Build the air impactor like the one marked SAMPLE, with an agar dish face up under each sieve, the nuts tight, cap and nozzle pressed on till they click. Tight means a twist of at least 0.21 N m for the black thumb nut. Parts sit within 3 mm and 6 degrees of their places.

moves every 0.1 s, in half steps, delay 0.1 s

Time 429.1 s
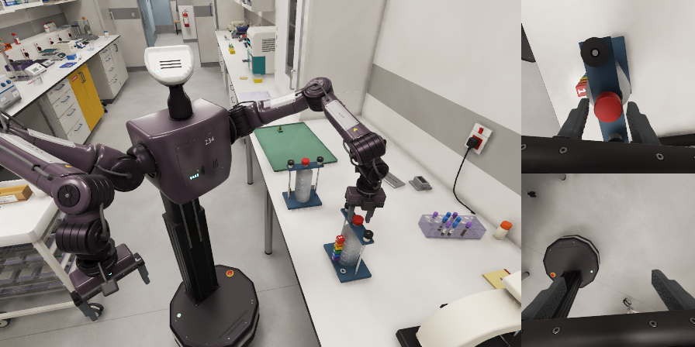C537 R418654335500600500429500429110e355564374 L581673412500600500600500492048e549586478

L498476507
L495460521
L493454537
L491460555
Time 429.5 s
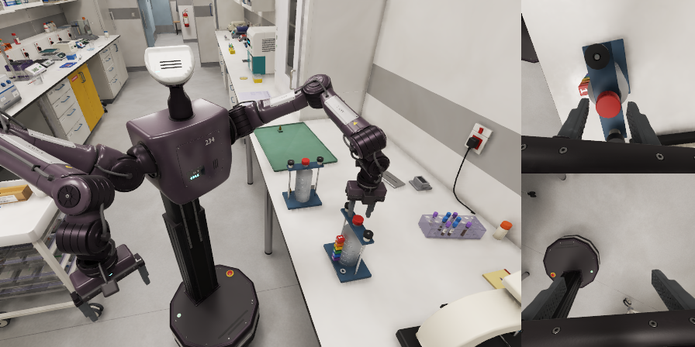C537 R418654335500600501429500429110e355564374 L580665415501600500600499492048e548583482

L490474564e494488552
L493488554
L494496534
L498500516
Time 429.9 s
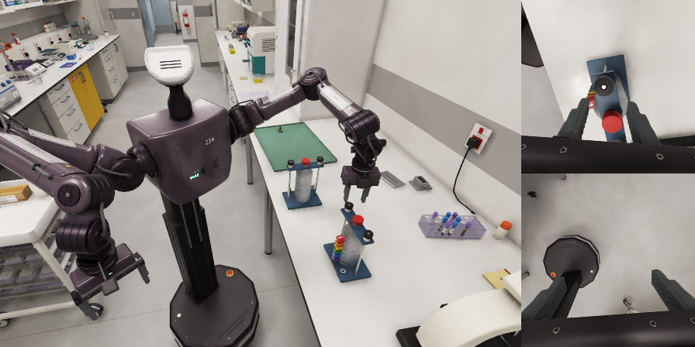C537 R417654335500600500429500429110e355564374 L579662426500600499600500492048e547582493

hold
hold
hold
hold
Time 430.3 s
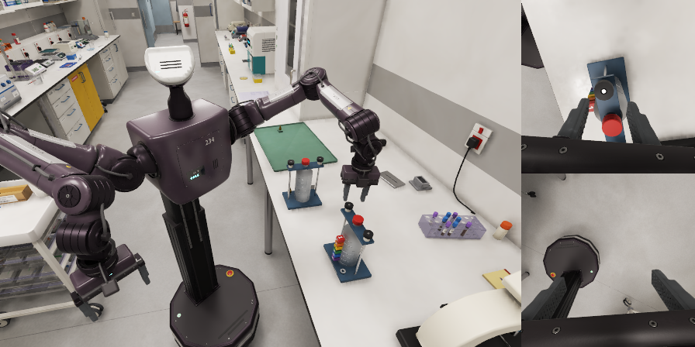C537 R418654335500600500429500429110e355564374 L579662426500600500600500492048e547582493

hold
L500498504
hold
hold
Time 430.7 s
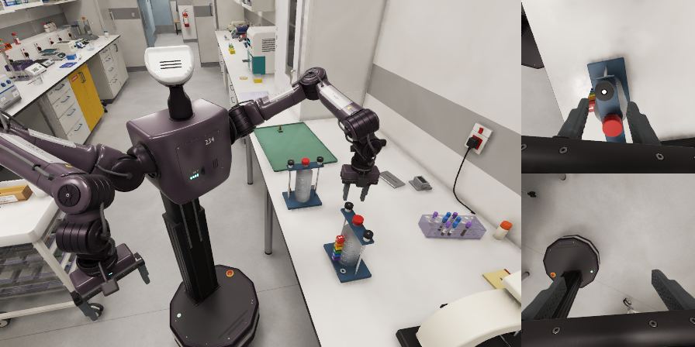C537 R418654335500600500429500429110e355564374 L579662427500600500600500492048e547582493

L499500503
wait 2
B499502502
B495506508
B489513518
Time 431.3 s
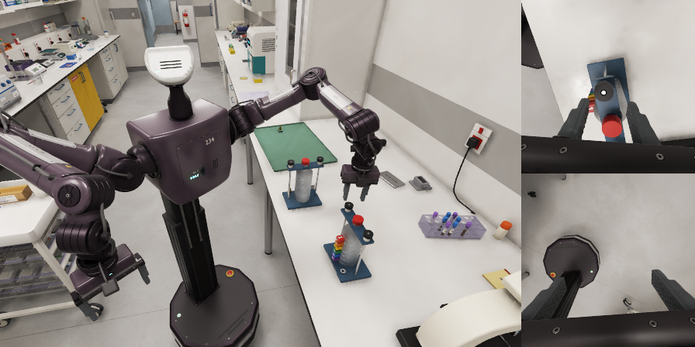C537 R418654335500600501430500429110e356564375 L579662428500600500600500492048e547582496

B483521528
B478527536
B473533544
B468538551
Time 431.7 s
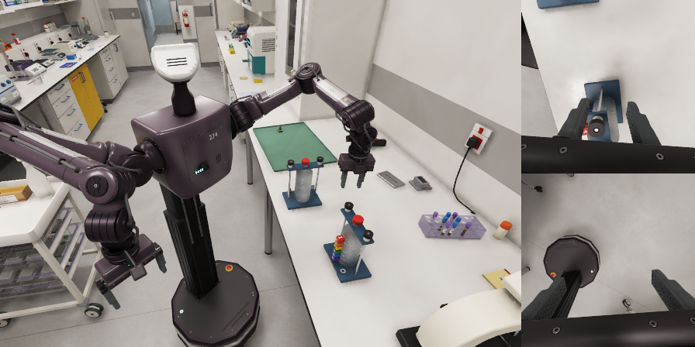C537 R431654347500600501437500423110e366564382 L582662455500600500600500501048e543582524

B464542557
B461545562
B458548567
B456550569
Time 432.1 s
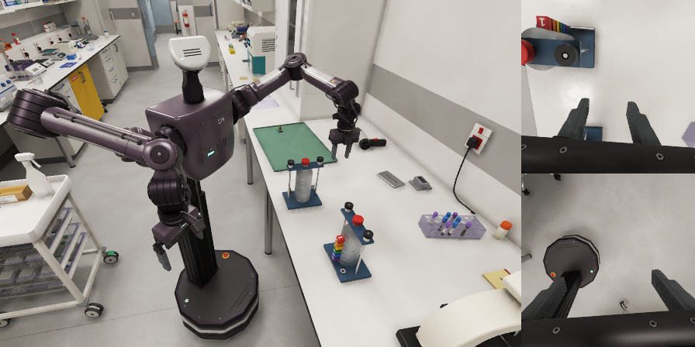C537 R452654375500600501452500413110e383564398 L582662508500600500598500519048e530582570

B455551571
B455552572
B455551571
B456549568
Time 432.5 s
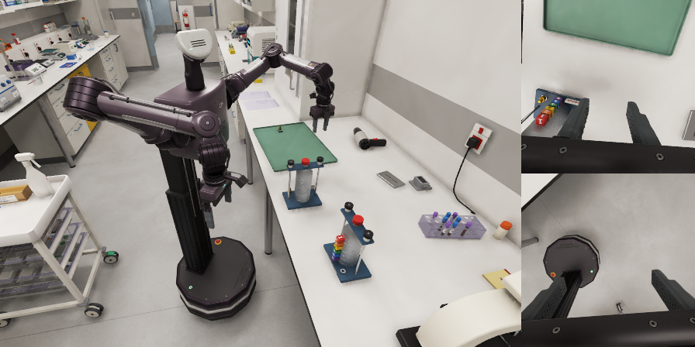C537 R468654408499600500469500405110e394564414 L571662563500600500593500538048e511582608

B459546564
B463543560
B467540554
B471535547
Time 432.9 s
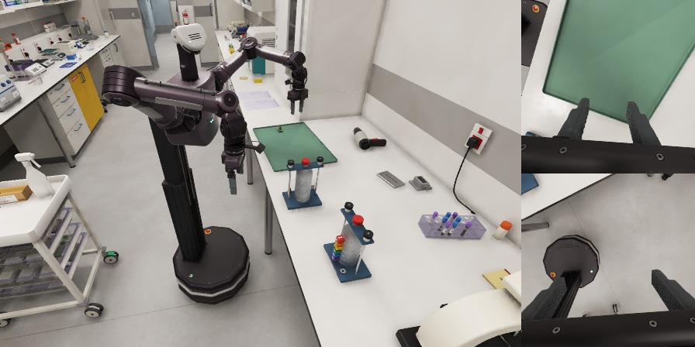C537 R479654449500600500491500400110e407564441 L544662623501600500582500557048e474582657

B476529539
B481523532
B486517523
B492510513
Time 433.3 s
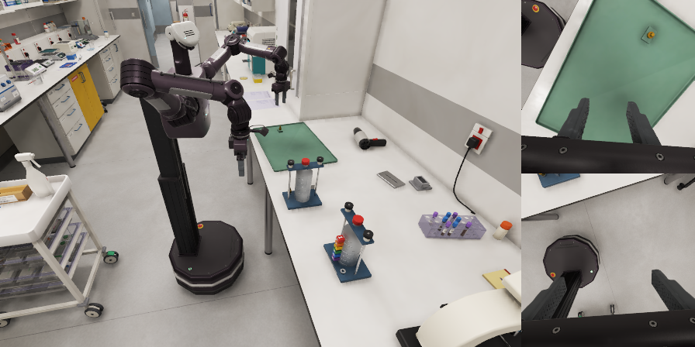C537 R481654469500600500501500400110e410564451 L527662649501600500576500566048e458582672

hold
hold
hold
hold
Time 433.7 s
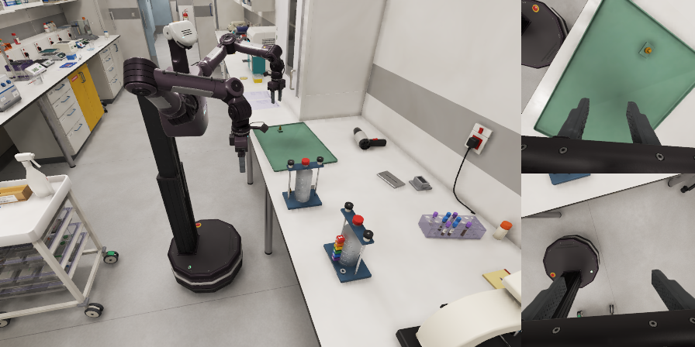C537 R481654473500600500504500400110e410564454 L524662654500600500574500567048e453582675

hold
hold
hold
hold
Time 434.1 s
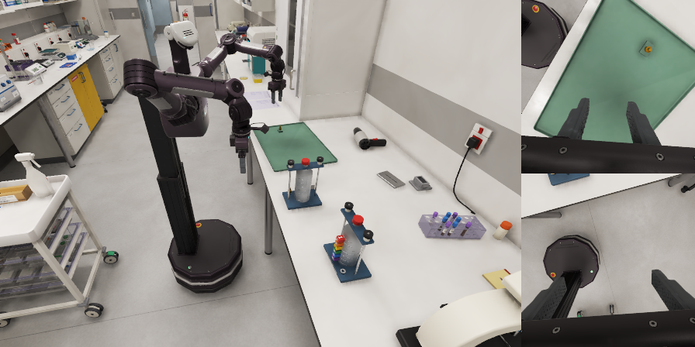C537 R481654473500600500504500400110e410564454 L523662654501600500574500567048e453582676

hold
hold
L500508504
L499520515
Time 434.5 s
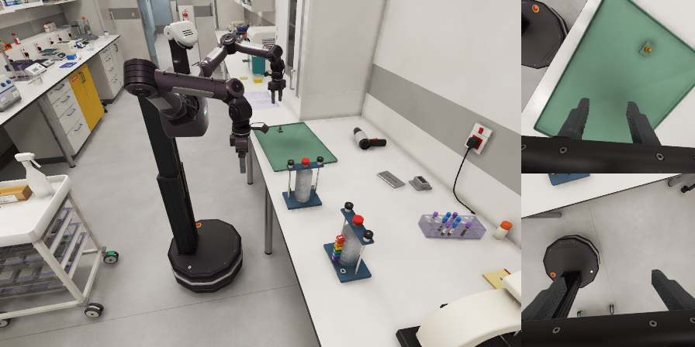C537 R481654473499600500504500400110e410564454 L524662654500600500574500567048e453582676

L504540528506504504500
L509558540509510507486
L514574548512514510500
L517584556518516513500
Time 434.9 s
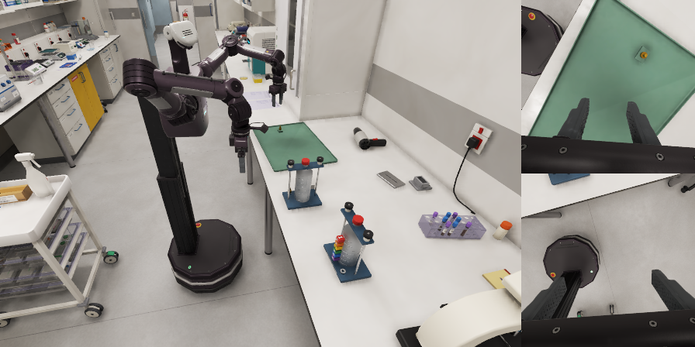C537 R481654473500600500504500400110e410564454 L525670659497600504577500564048e457585674

L516588558520518514500
L515586561522520513500
L516586560521520511500e555562458
L516584558521518509500e548580464
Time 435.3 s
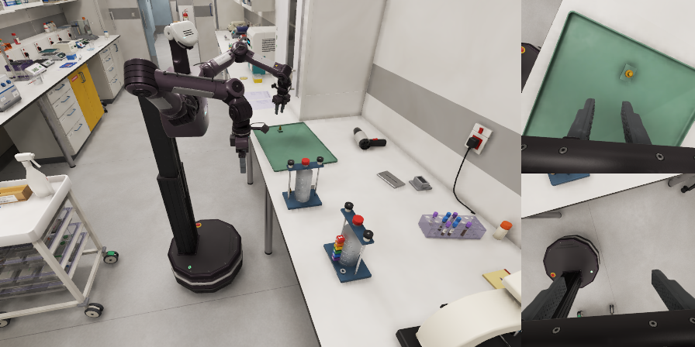C537 R481654473500600500504500400110e410564454 L530692674487597521586500552034e472596664

L514576553518514508500e538578466
L512564543513512506500e530568467
L509544529507508502500e520552473
L505526518
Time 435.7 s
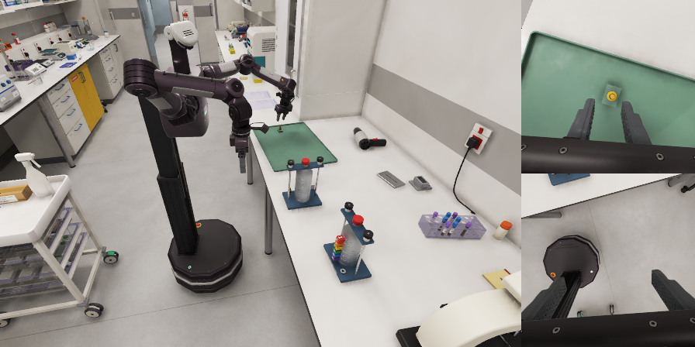C537 R481654473500600500504500400110e409564454 L533707683484593532590500544034e477608659

L499510509502500499500
hold
hold
hold
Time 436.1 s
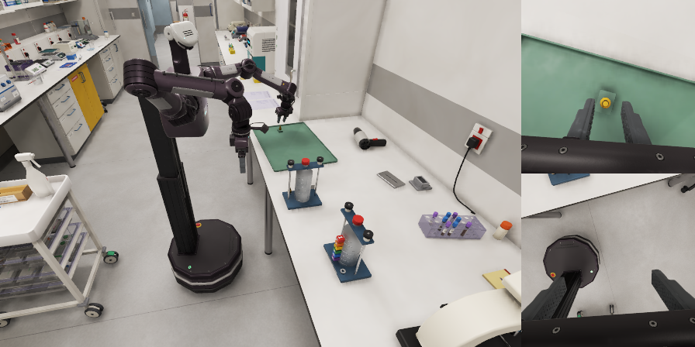C537 R481654473500600500504500400110e409564454 L534710686484593534591500542034e478612657

L497506499
L496516500
L493530498e504534494
L495542498
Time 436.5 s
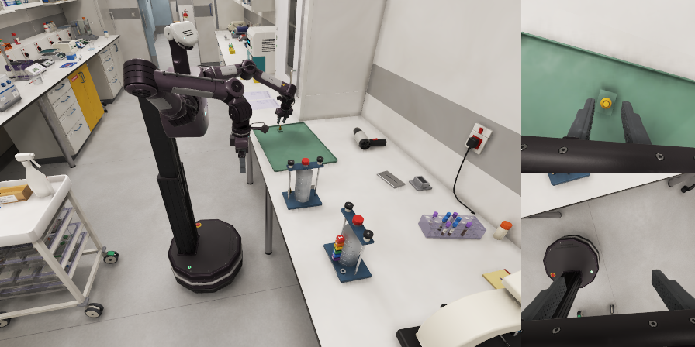C537 R481654473500600500504500400110e409564454 L534713686484593534591500543034e479613657

L494546500
L497540499
L498528501e502538484
L496518500
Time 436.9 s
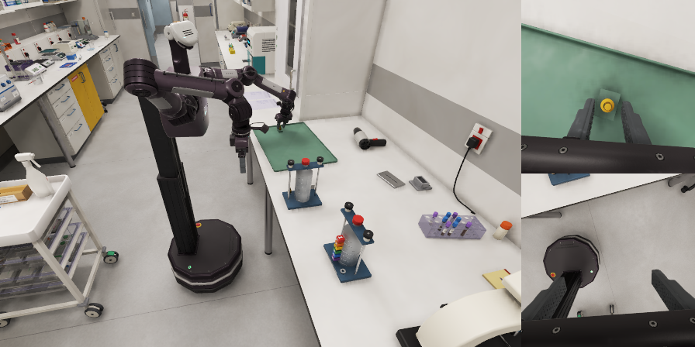C537 R481654473499600500504500400110e410564454 L534723685484593534591500542034e479623654

L494508500
hold
hold
L496498500500500500466
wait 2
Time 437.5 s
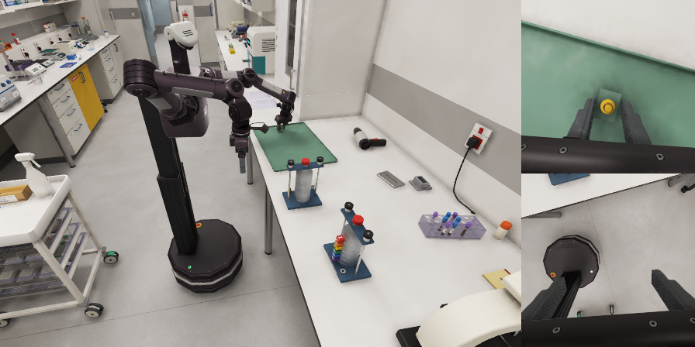C537 R481654473500600500504500400110e409564454 L533724686484593534590500543034e479624654

hold
hold
hold
L496496500
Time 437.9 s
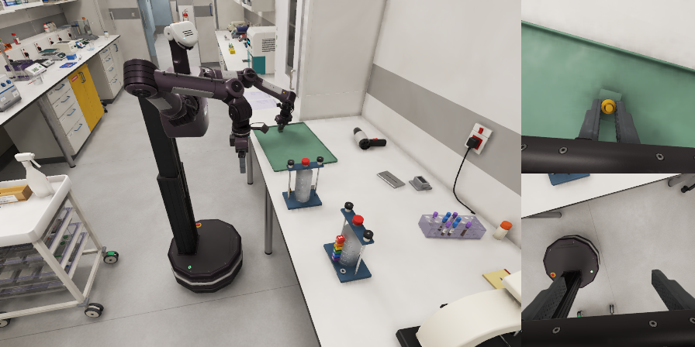C537 R481654473500600500504500400110e409564454 L533724686484593534590500543017e479624654

L496486500
L497472499
L497452497
L497434486500502500500
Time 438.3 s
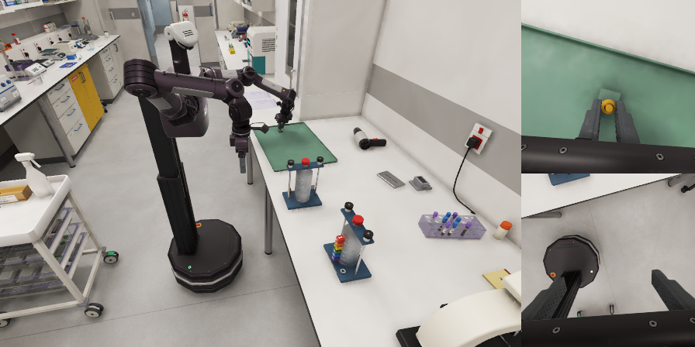C537 R481654473500600500504500400110e409564454 L534719685484593534591500542017e479620657

L497420465500508500500
L499416442500514500500
L501420425500520500500
L502428416500522500500e501446487
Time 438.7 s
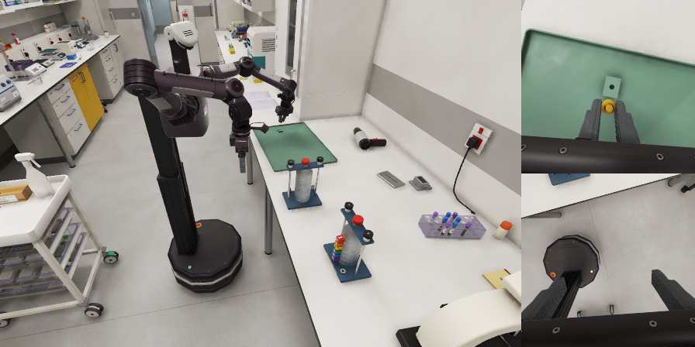C537 R481654473500600500504500400110e409564454 L534703676488593535594499535017e476610661

L504432415500524500500e507444474
L502432416501524502500e507440463
L503432418501524502500e504442460
L502430416500524500500e504442454
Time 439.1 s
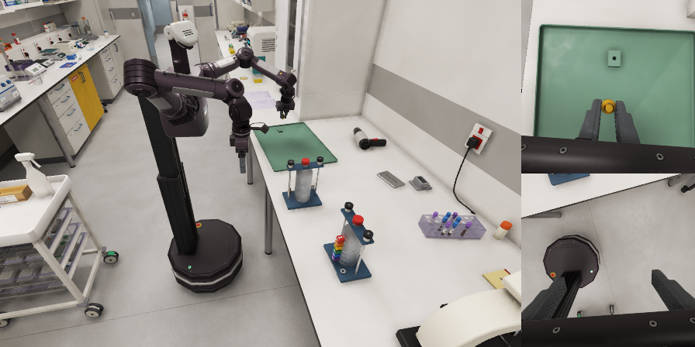C537 R481654473499600500504500400110e410564454 L535688657494593537599499517017e476596657

L502430416498524501500e502440448
L503432418498524501500e499442442
L504432415500524500500e497446437
L503434418500522500500e495452438
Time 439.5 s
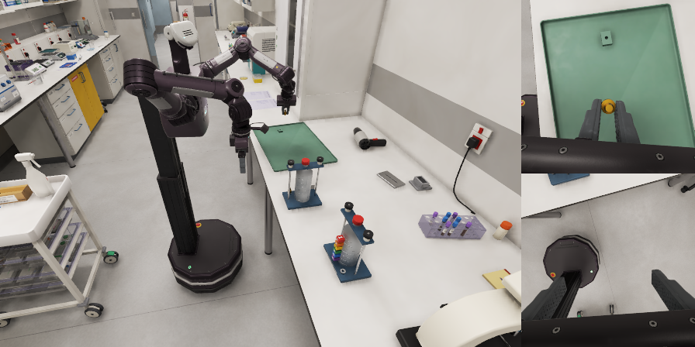C537 R481654473500600500504500400110e410564454 L537671636502593538600499496017e475580644

L503440428500516500500e495460442
L501450442500510500500e493466443
L500466460500506500500e494478455
L498478477
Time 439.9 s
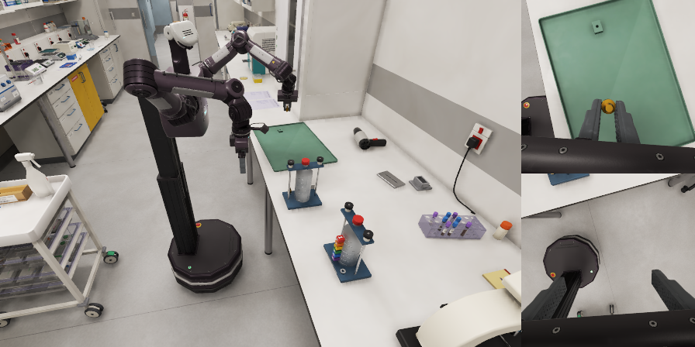C537 R481654472500600500504500400110e410564454 L538661622506592538599499487017e473571633

L497490493
L498496501
hold
hold
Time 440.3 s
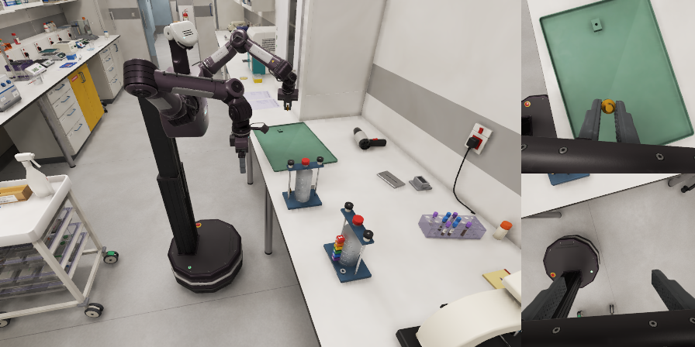C537 R481654473499600500504500400110e410564454 L538659621505593537599500487017e473571631

hold
hold
B501498498
B505493492
B511486482
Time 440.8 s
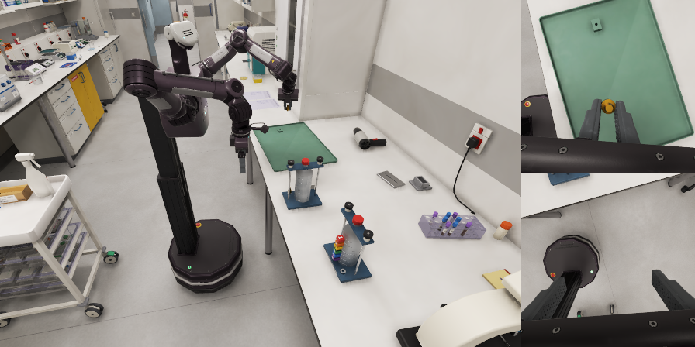C537 R481654472500600500503500400110e410564453 L538659620506593537599499487017e473571631

L500500496 B516479472
B521471464
B525465457
B529459449
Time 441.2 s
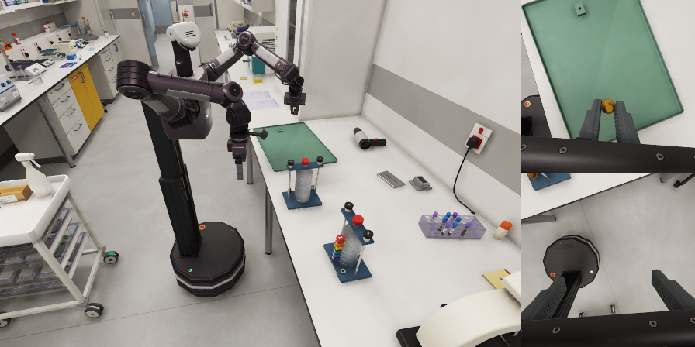C537 R480654455500600500494500400110e407564440 L551660597509593536597499477017e490571608

B532454443
B534450438
B536447434
B537444431
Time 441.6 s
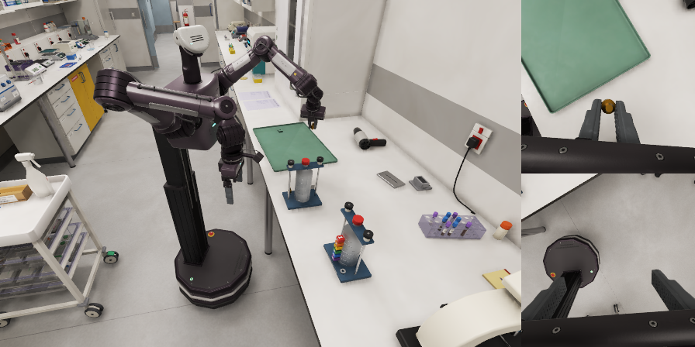C537 R473654420500600500476500403110e398564419 L569660547515593534592500460017e512571569

B538443430
B538443430
B538444431
B536447434
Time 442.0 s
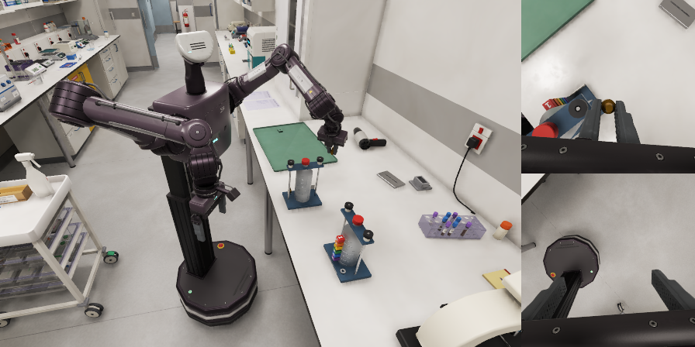C537 R460654386500600500458500409110e387564402 L577660493521593531583500444017e524571532

B534451439
B531454443
B528459449
B525466457
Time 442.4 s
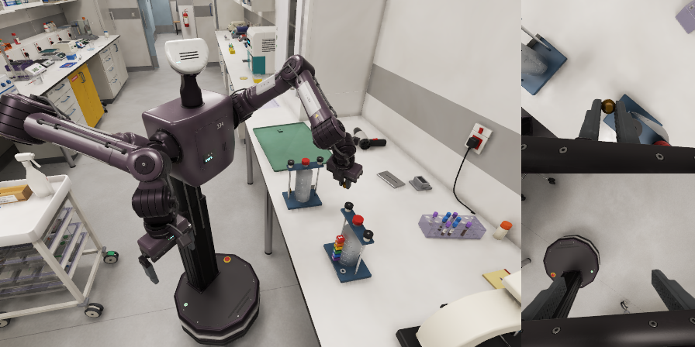C537 R437654352500600501440500420110e367564382 L574659432528593526569500428017e531571477

B521472465
B516479473
B510486482
B505493491
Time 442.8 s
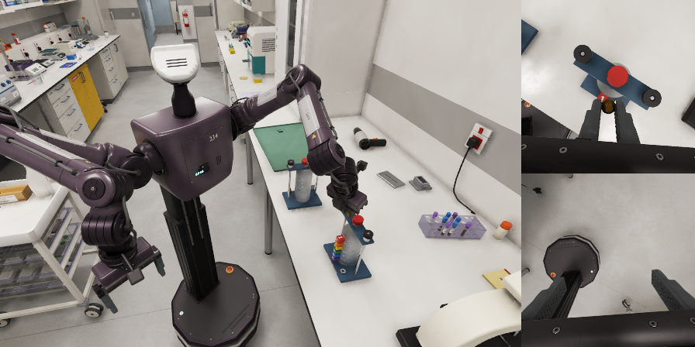C537 R424655337500600501432501426110e359564375 L568659403530592523561500421017e530571456

hold
hold
hold
hold
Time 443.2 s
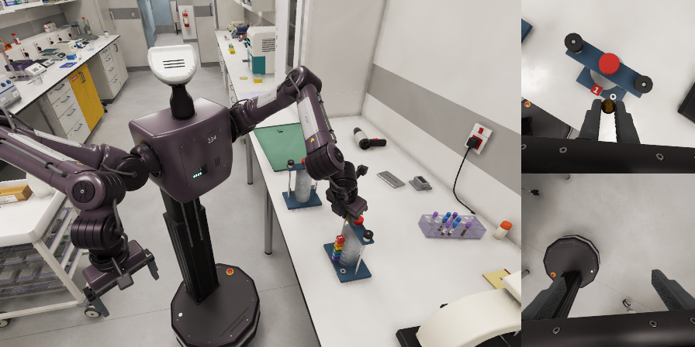C537 R423654338500600500432500427110e359564374 L568659402530593522561499420017e530571455

hold
hold
hold
hold
